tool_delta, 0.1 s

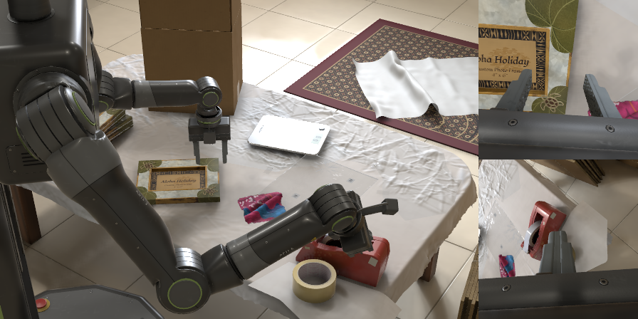R 232 996 1177, 40 75 52, 17 50 -85, 0. L -98 1211 1766, 1 100 0, 100 -1 2, 62. Camera 1287, -1 57 82, 100 2 0

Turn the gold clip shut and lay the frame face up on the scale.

R500500500 L502496506501499498500
